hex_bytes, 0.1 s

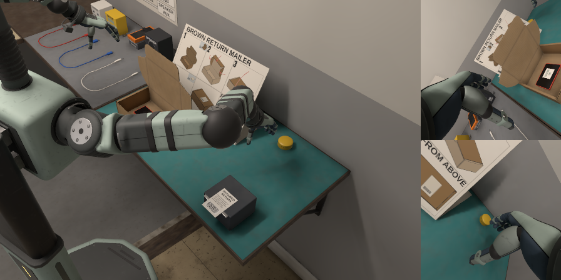R 162 877 879, -1 100 -1, 75 1 66, 76, tips 13 -5 105, 17 83 105, 3 84 105, -11 84 102. L -376 729 1197, 9 100 4, -92 10 -39, 81, tips 13 10 103, 18 -89 104, 3 -89 105, -11 -90 102. Base. Camera 1868, 0 72 70, 100 -1 0

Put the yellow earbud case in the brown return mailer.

7CC93582C8008008000FF800800800800800800800800800800800800800800800800800800000800800800800800800800800800800800800800800800
